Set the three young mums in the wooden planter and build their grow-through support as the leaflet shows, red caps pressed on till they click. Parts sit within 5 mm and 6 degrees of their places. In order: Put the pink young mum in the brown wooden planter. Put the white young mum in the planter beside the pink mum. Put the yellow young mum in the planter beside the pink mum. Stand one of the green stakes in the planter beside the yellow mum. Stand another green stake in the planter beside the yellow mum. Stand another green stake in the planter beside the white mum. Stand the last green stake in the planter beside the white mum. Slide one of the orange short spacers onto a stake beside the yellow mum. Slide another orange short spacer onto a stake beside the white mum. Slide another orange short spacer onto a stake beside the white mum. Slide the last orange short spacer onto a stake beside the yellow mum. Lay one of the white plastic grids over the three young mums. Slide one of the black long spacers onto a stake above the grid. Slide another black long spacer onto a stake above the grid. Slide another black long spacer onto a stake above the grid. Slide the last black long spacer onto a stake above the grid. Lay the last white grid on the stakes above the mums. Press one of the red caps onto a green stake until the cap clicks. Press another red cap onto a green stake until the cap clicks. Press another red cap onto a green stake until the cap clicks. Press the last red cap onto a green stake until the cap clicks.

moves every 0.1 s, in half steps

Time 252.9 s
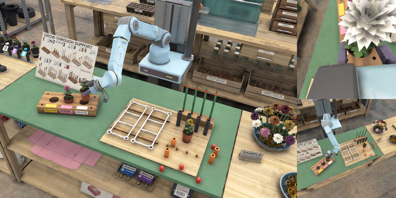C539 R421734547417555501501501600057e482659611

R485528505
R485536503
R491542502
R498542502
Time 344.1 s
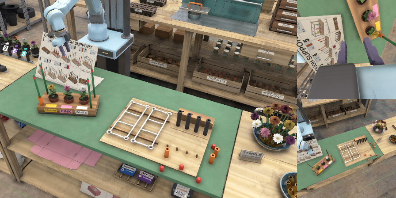C539 R402689584523597493473499404038e419622663

R567446521506478520500
R550438514503484515500
R531448509502492509500
R517464506
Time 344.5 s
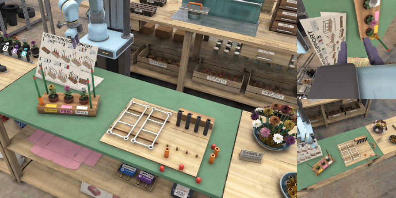C539 R413677588511599498485500401038e426618668

R508482502
hold
R500500498
hold
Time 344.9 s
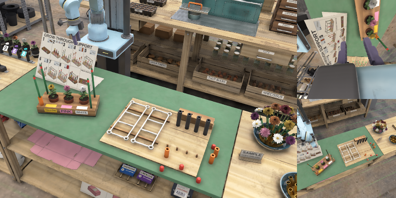C539 R414675588511599498485500401038e426618668

hold
hold
R500500500 B500502500
B500506500
B500511500
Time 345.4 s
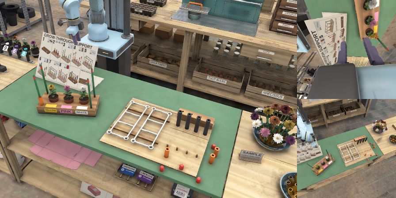C539 R415675588512599498485500401038e427618668

B500517500
B500524500
B500530500
B500534500
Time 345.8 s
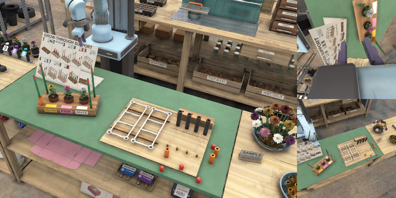C539 R424675584512599498485500401038e436618664

B500539500
B500545500
B500550500
B500553500
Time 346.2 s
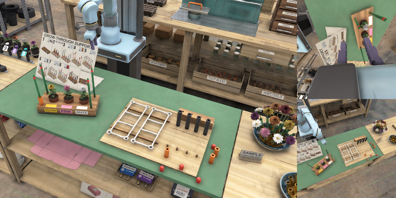C539 R442675576512599498485500401038e454618657

B500556500
B500560500
B500564500
B500566501
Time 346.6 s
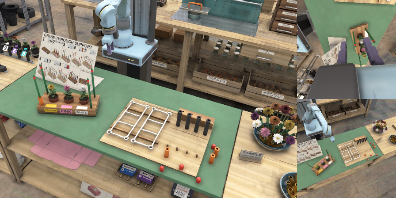C539 R466675566512599498485500401038e478618646

B500568501
B500570500
B500570500
B500571500
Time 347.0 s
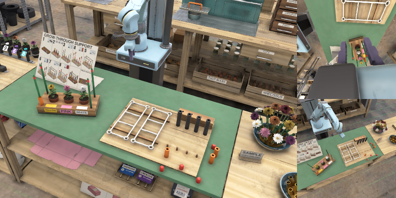C539 R494675554512599498486500401038e506618635

B500572500
B500572500
B500569500
B500568500
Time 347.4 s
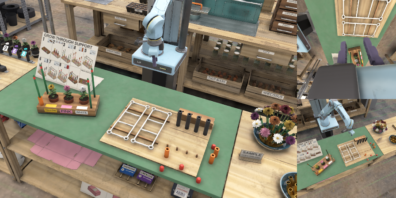C539 R523675542511599498486500401038e534618623

B500566500
B500564500
B500561500
B500557500
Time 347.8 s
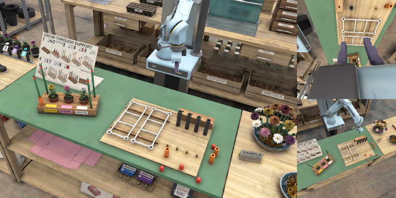C539 R549675531511599498486500401038e560618612

B500553500
B500550500
B500545501
B500540501
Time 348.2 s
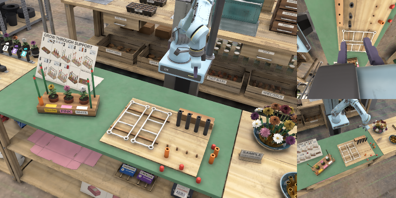C539 R569675522511599498486500401038e580618603

B500534500
B501530500
B501523500
B499518500
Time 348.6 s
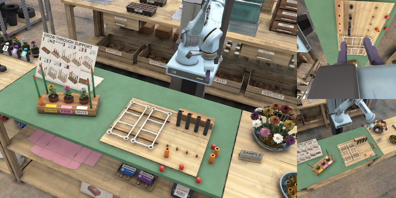C539 R581675517511599498486500401038e593618598

B499512500
hold
hold
hold
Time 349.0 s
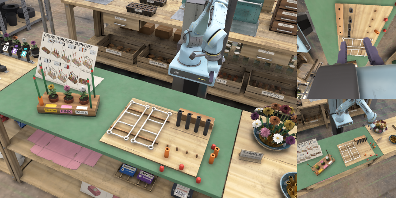C539 R584675516511599498486500401038e595618597

hold
hold
hold
R500502500
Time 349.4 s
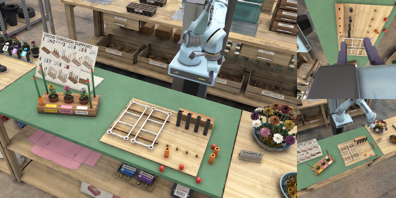C539 R584675516512599498486500401038e595618597

R503508495
R509518488500498502500
R515534479501494506500
R519550471501488513500
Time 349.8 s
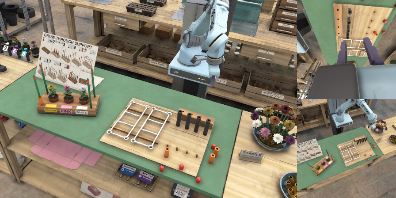C539 R586680513508600499489500401038e597620594

R520562468502482519500
R520566468501478523500
R518570467499476524500
R517572469499474524500
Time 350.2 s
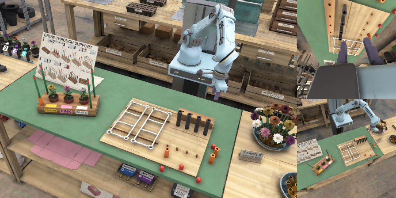C539 R590695506491600499506500400038e603629587

R517574471499476524500e543544475
R517574471497476524500e544544477
R517574469495474523500e542544479
R515574469493476523500
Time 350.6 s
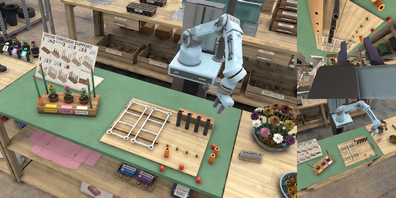C539 R594711499474596494525500403038e612638581

R517576469492476525500
R517576469490476524500
R517574469491476523500
R517572469489474522500
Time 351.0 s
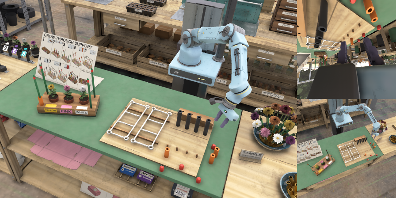C539 R597728492460590482542500409038e620649577

R518572465489474522500
R519570463487476520500
R517564461488478518500
R517554461491482514500
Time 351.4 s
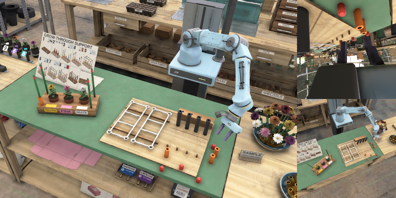C539 R601742484452581467557500418038e628662574

R515538469494488509500
R512526476
R505512487498498502500
R501504494
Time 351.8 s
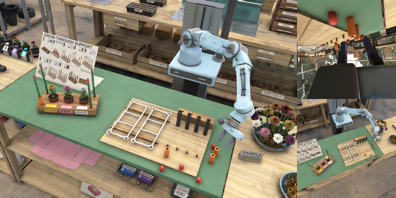C539 R603747479451579463560500420038e629671572

hold
hold
hold
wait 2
R498500502
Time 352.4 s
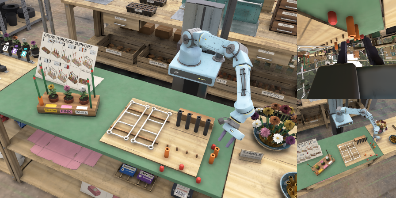C539 R604747479451579463560500420038e629671572

hold
hold
hold
R495508497
R490516491
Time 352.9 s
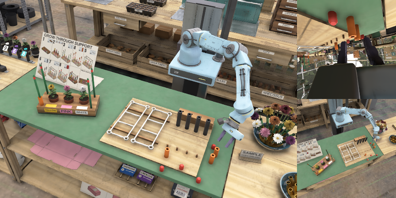C539 R603748479451579463560500420038e629672572

R483530486498502500500
R477538483
R478540481500500502500
R482532481
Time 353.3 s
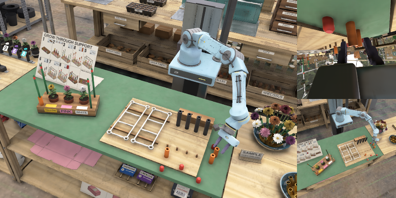C539 R598756475450578463560500420038e625679568

R489522487
R494514490
hold
hold
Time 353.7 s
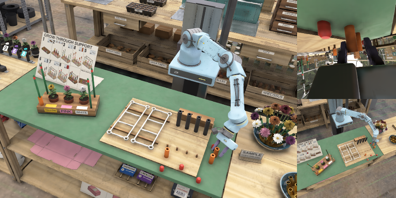C539 R597758474450578463560500420038e622684567

R500500500
R500500500498500500462
hold
hold
hold
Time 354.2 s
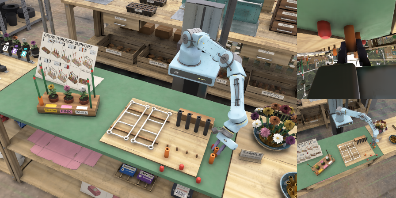C539 R597758474450578462560499420021e623684567

hold
hold
R500498500
R500492500
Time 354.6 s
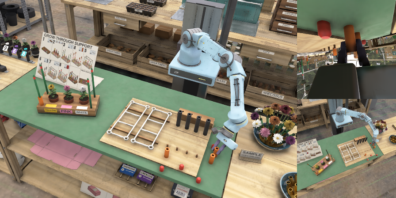C539 R597758474450578462560499420021e623683567

R500482500e506492501
R500474500
R500474500
R500480498
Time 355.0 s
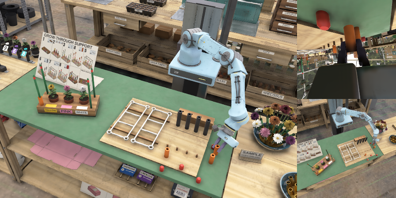C539 R597754474450578462560499420020e624680568

R502490498
hold
hold
hold
R488496506
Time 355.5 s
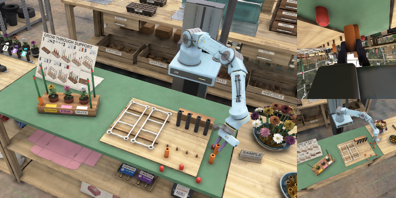C539 R597752473450578462560499420020e623680568

R476492513
R455482525500502500500
R439476533502504500500
R421470541500510500500
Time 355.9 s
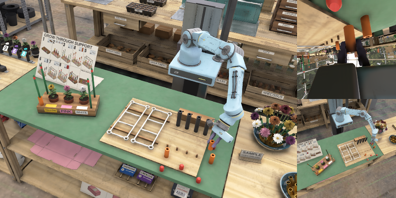C539 R588749478450578463559500419020e622671569

R411470549500516500500
R408468553500518500500
R410468551500518500500e477454509
R410468551502520500500e477458511
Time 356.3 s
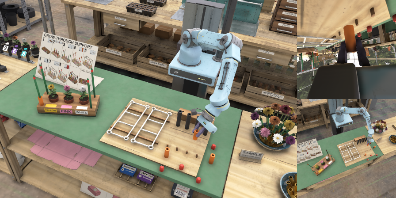C539 R569742489446578469548499412020e617659572

R410468553502520500500e472460508
R408468553500520500500e468462507
R410470553500520500500e466466507
R409470555500520500500e463466508
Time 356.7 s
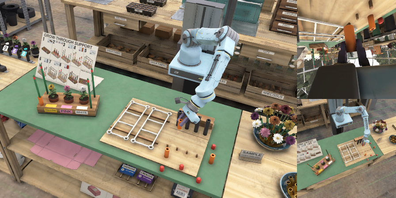C539 R549735501442578478535499406020e611651573

R411468556500520500500e461468508
R412468554502520500500e459470507
R412470554502518500500e457472507
R409470555500518500500e455474508
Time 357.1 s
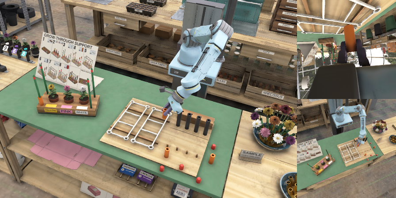C539 R529729513439578487521500402020e602644575

R412468554500520500500e453476508
R412470554500520500500e451478507
R412470554500518500500e451480509
R412468554500518500500e449482509
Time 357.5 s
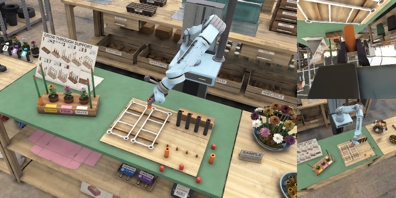C539 R510722525438578496506500400020e591639577

R412466554500520500500e446484510
R412466554500520500500e444486510
R412466554500520500500e444490512
R412464554500518500500e444490512
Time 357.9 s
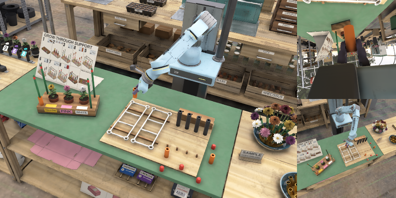C539 R491715537438578505491500400020e579636579

R412466554500518500500
R415464550500520500500
R415462550502520500500
R415460550500520500500
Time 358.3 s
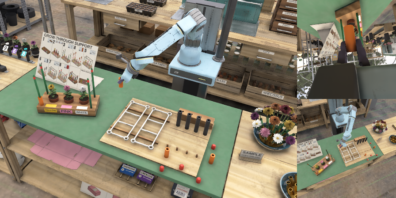C539 R472706548440578515477500403020e566635582

R415460550500518500500
R413458548500516500500
R416456546500516500500e439514515
R423458542500512500500
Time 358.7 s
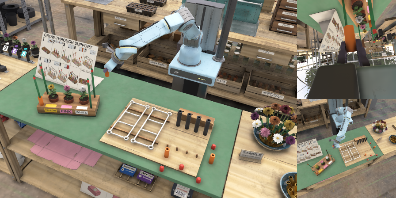C539 R453697559442579522464500407020e552636586

R432462536500508500500
R449472527
R467482517
R487492505
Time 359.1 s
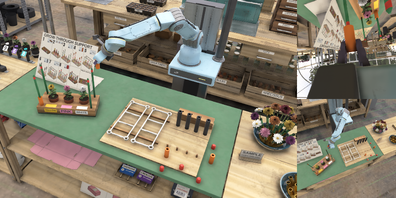C539 R442691566444579524461500408020e543638589

R496498501
hold
hold
hold
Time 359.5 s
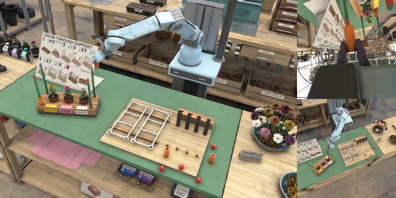C539 R441691566443579524461500408020e542638590

R490502506
R477506511500500502500
R465514519
R463518520500500502500
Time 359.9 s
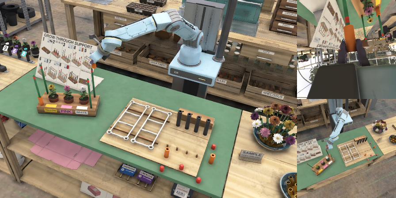C539 R436693569443578524461500408020e539640590

R472522514
R486526507
R498532502
R500538500
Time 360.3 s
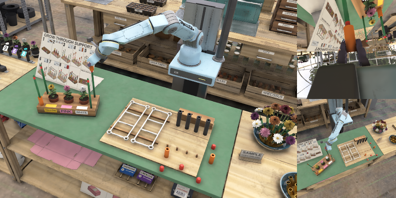C539 R433699570442578524461500408020e536642590

R502552500
R502566498
R502578498e499536475
R502582500
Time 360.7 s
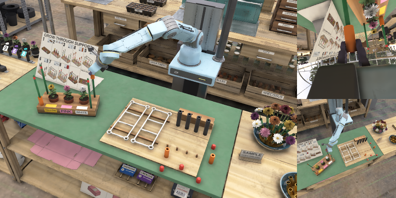C539 R433714570442578524461500408020e535648587

R502588500
R500588500
R500590500
R500588500
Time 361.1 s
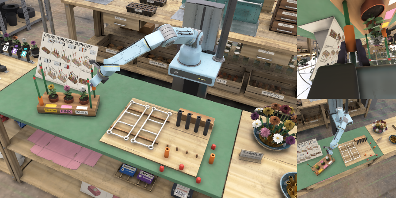C539 R433734570442578524461500408020e533658583

R500574500
R500560500
R500542500
R500526500500500500510
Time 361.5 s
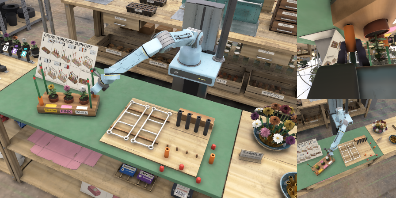C539 R433745570442578524461500408020e531666581

R500510500
hold
hold
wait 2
R510490500
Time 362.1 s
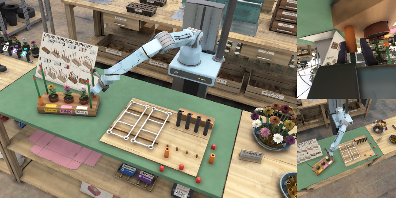C539 R433746570442578524461499408031e531667580

R521478499
R535460490
R548448480502500500507
R567452466502498500500e568458481
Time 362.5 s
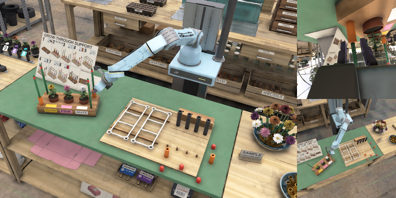C539 R440738568442578524461500408031e538659579

R582466455500494500500e580466475
R590484447500488502500e581472476
R593496445502482502500e581476479
R593504443502478502500e580484481
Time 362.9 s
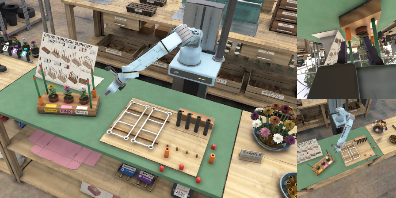C539 R460734557439577519469499405038e556652574

R591506441502474502500
R591508441502474502500
R591506441502474502500
R592506439502474502500
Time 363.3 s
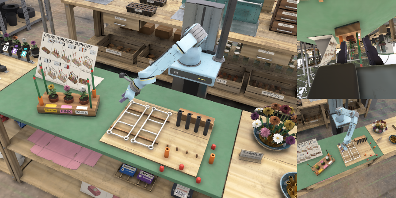C539 R479735544435576507489500401038e573650571

R591504441499476504500
R591506441499476504500
R591506441500474502500
R592506439500474502500e572506500
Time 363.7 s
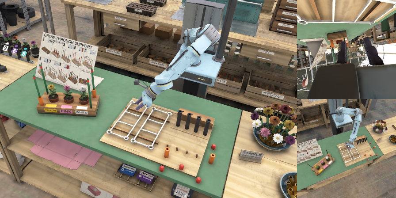C539 R500736531433574494508500400038e588649571

R593504441500476502500
R593504441502474502500
R590504440499474504500
R592504439499474504500
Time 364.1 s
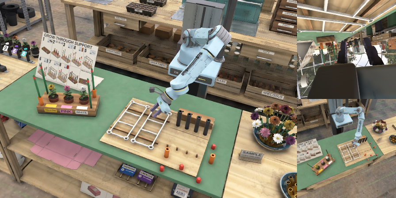C539 R520737517434573481527500404038e603651571

R594504439500474502500
R593506441500476502500
R595508442500476502500
R593506441498474502500
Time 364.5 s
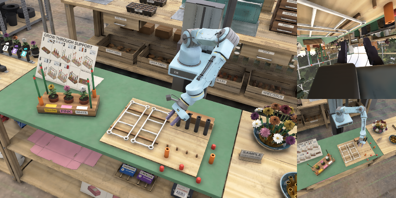C539 R541738504437571469545501411038e614654573

R591504441498474502500e542518505
R594506439500474502500e540522503
R596510440500474502500
R593510441498474502500
